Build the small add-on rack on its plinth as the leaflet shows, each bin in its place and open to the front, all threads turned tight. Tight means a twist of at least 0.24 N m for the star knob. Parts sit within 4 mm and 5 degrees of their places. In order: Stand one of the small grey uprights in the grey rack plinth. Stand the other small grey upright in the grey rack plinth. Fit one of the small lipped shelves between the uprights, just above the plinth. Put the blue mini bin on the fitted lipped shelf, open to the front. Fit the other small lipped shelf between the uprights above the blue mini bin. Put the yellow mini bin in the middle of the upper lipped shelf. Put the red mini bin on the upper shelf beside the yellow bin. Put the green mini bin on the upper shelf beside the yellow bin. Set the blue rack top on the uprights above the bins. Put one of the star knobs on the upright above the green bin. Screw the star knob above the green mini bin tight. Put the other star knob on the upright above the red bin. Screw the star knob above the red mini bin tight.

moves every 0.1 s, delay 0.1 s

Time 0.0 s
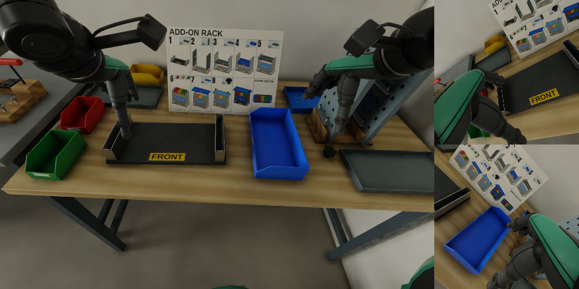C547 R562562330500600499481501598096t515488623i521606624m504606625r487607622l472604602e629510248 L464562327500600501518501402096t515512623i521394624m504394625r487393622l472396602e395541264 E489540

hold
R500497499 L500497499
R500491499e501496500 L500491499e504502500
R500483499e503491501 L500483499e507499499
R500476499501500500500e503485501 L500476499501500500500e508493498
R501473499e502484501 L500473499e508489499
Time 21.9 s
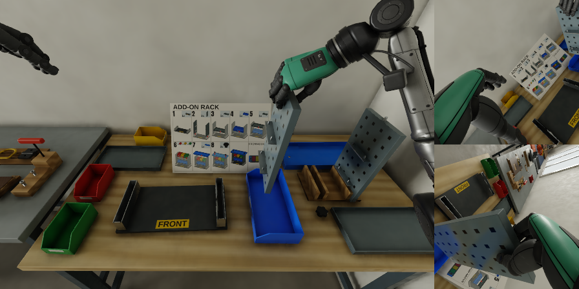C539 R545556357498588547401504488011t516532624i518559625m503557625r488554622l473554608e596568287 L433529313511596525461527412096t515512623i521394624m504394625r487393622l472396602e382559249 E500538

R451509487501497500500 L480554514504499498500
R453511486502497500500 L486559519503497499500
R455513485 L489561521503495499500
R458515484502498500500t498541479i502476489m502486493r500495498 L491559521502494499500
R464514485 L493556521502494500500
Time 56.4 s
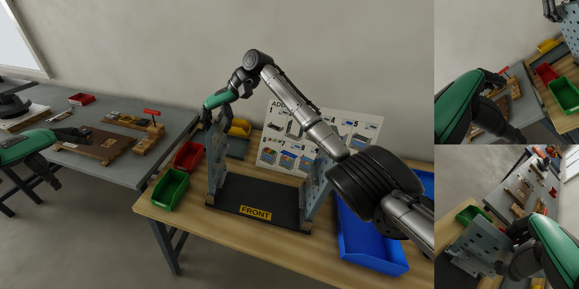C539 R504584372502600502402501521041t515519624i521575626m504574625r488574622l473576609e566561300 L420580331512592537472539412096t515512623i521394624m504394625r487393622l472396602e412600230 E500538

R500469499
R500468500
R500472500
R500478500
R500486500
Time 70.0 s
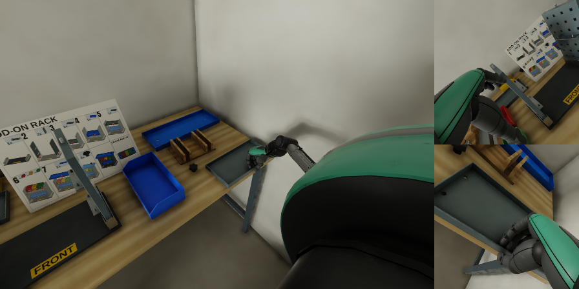C539 R548655401499600500435499576010t515535624i521561625m504559625r488559621l473558610e580592303 L374580252485592536536539415096t515512623i521394624m504394625r487393622l472396602e434600169 E459538

Rt500504500i500495500m500496500r500496500
Rt500499500i500495500m500495500r500496500
Ri500495500m500495500r500496500
Ri500494500m500499500
Rt501517495i500493497m500497498r500496500l500498500
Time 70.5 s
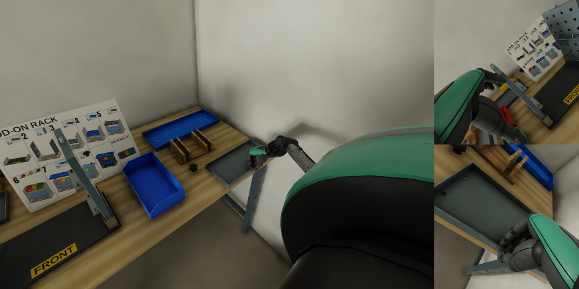C539 R548655401499600500435499576003t515536624i521555626m504553626r488553622l473553610e580592303 L374580252485592536536539415096t515512623i521394624m504394625r487393622l472396602e434600169 E459538

Rt503532485i499485492m500493495r500496498
Rt506542476i498480488m501489494r501493497
Rt506539477m501489494r501492496
Rt506539477i498480489m500488494l500499500
hold
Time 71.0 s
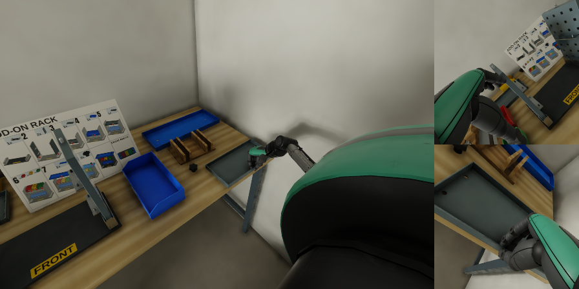C539 R548655401499600500435499576000t516540624i522552625m506552625r487552622l473551610e579592303 L374580252485592536536539415096t515512623i521394624m504394625r487393622l472396602e434600169 E459538

Rr502492496
R501498500501499502500
R502493499505498504500
R503486499508497507500
R503481498511495509500
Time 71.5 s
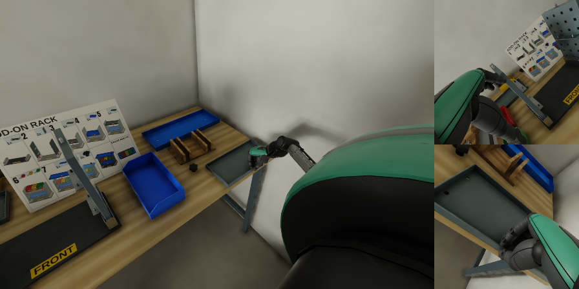C539 R549654400497600503433496574000t515540624i521552625m501552625r487552621l473551610e580592302 L374580251485592536536539415096t515512623i521394624m504394625r487393622l472396602e434600169 E459538

R503479498512494510500
R503480498512495510500t505537478i498478488m504488493
R503480498512495510500
R504480498512494510500t503535479i498475486m502487492
R504480498512494510500
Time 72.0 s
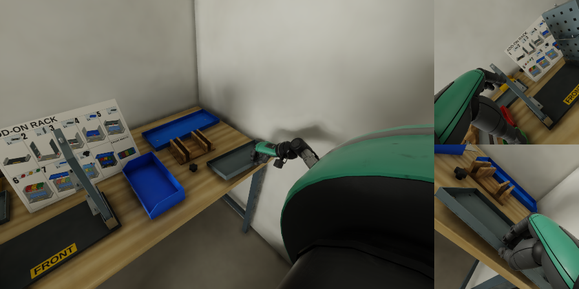C539 R549645400479596521429471564000t518543623i521556626m506553625r488551621l473551610e583595294 L374580252485592536536539415096t515512623i521394624m504394625r487393622l472396602e434600169 E459538

R503480499513494511500i498472486m497488493r501496498
R502483498512495510500
R502484499509496508500
R502489499506497505500t500533480i498472485m501488492
hold
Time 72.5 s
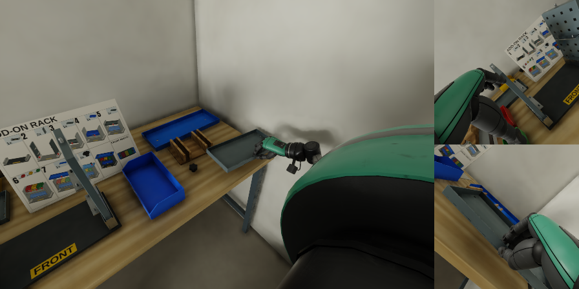C539 R551636400462586536430449550000t518543623i521557626m503552625r488550621l473551610e580598291 L374580252485592536536539415096t515512623i521394624m504394625r487393622l472396602e434600169 E459538

R500498499
hold
R499498499501500501500
B499502500
Rt499533481m504488493 B497508500
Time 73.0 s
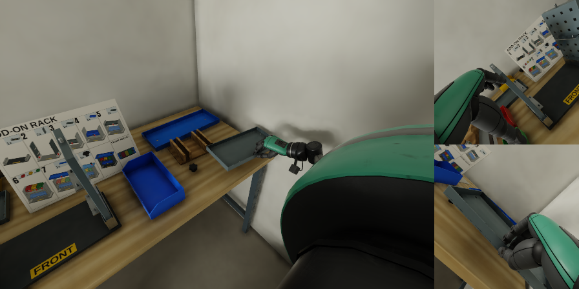C539 R551635400460584537431446548000t518543623i520556626m502551624r488549620l473551610e580598291 L374580252485592536536539415096t515512623i521394624m504394625r487393622l472396602e434600169 E459538

R500498499 B494516500
R499497497502500501500 B490525500
R498495496 B487533500
B484539500
Rt498533481i499471485m504487492 B483543500
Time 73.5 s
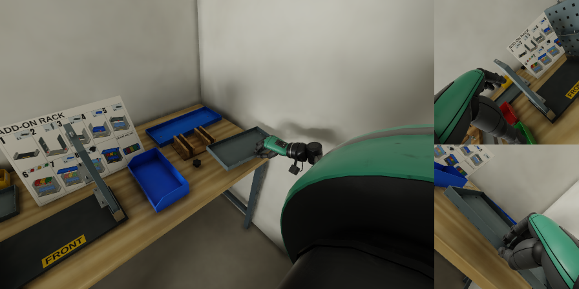C539 R550635400460584537431446548000t518543623i520556626m501551624r488549620l473551610e579598290 L374580251485592535536539415096t515512623i521394624m504394625r487393622l472396602e433600168 E459538

B482545500
B482545500
B483544500
B484541500
Rt497533481 B486536500
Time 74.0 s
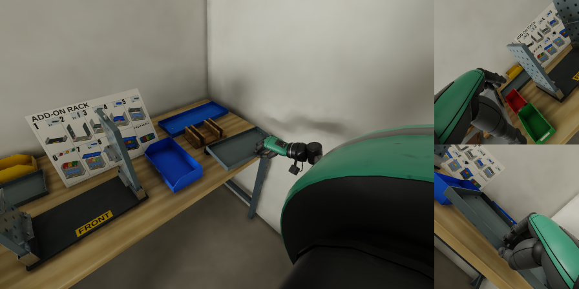C539 R551635400460584538431445547000t518543623i520556626m502551624r488549620l473551610e580598292 L374580252485592536536539415096t515512623i521394624m504394625r487393622l472396602e434600169 E459538

B488529500
B492521500
B495512500
hold
Rt496533481i499471484m503486491
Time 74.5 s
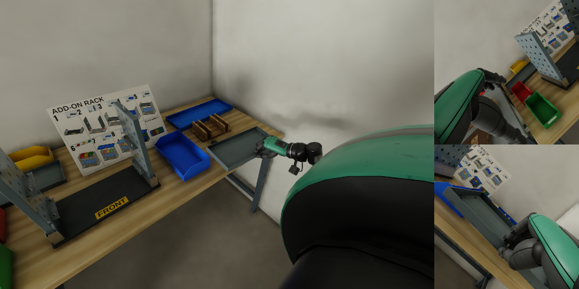C538 R551634401460583538431445547000t517543623i520556626m502551625r488549621l473551610e580598292 L374580252485592536536539415096t515512623i521394624m504394625r487393622l472396602e434600170 E459538

hold
hold
Rt495533481m501487493
hold
hold
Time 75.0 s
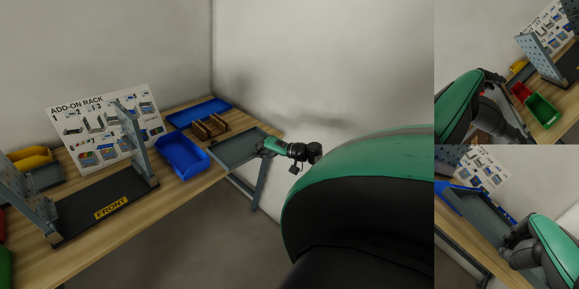C539 R551635400460584538431446548000t517543623i521556626m505552625r488549621l473551610e579598291 L374580252485592536536539415096t515512623i521394624m504394625r487393622l472396602e434600169 E459538

hold
hold
hold
E501500
E514500
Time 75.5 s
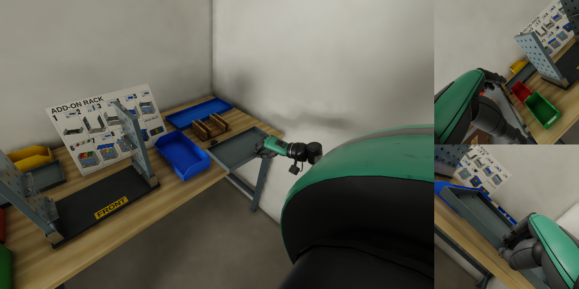C539 R551635400460584538431446548000t517543623i521556626m505552625r488550621l473551610e579598291 L374580251485592536536539415096t515512623i521394624m504394625r487393622l472396602e434600168 E459538

E542500
Rt494532481m500487492 E576500
E606500
Ri498472485m499488493 E621500
Rm496490494 E617500
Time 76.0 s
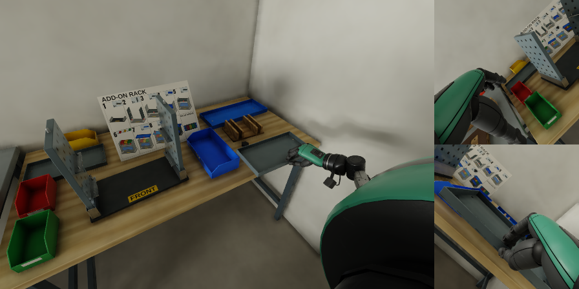C539 R590635384470584546444446563000t517542623i521556626m509552625r488550621l473551610e592598272 L384580282494592538514539409096t515512623i521394624m504394625r487393622l472396602e421600188 E473538

E594500
Rm499487492 E559500
Rt496532482i498473485m502484490r501492496
Rt497532482m503483489
Rm504482488l499500500
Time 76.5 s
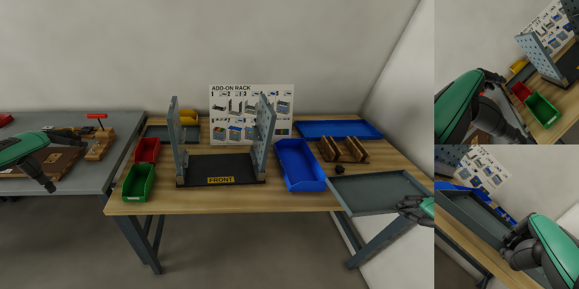C539 R650635332494584555477446581000t514543623i521555626m501552625r488553622l473551610e602598229 L419580330511592537473539412096t515512623i521394624m504394625r487393622l472396602e411600229 E499538

Rm502484489
Rm500486491
hold
R500496499m499487492
R500486499t497532482m497488493
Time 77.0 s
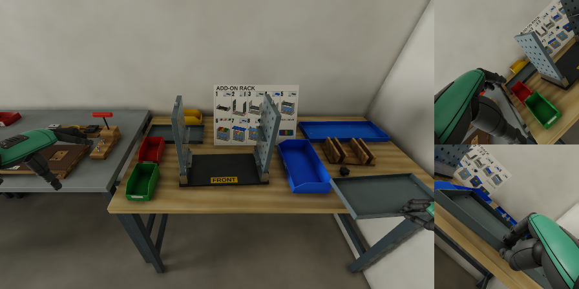C539 R651635330494584555478446581000t515542623i521555625m508553626r488552622l472551610e602598228 L420580332512592537472539412096t515512623i521394624m504394625r487393622l472396602e412600230 E500538

R500474498
R499464498501501500500
R499458497
R498454497m497487492
R496453497501500500500
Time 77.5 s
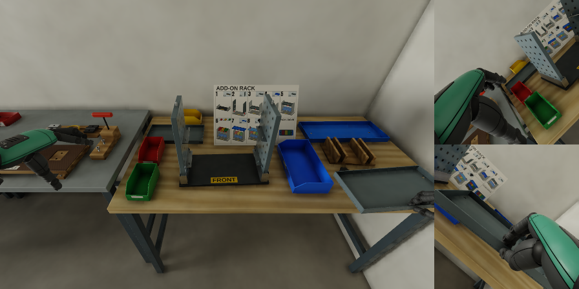C539 R651622329495584554479446581000t515543623i521555625m508553626r488553622l472551610e604596224 L420580332512592537472539412096t515512623i521394624m504394625r487393622l472396602e411600230 E500538

R495454498t498532482m498486491r501491495
R493453498m499485491
R491454498501500500500t499531483m501484491
R488455499
R484456499m499486491
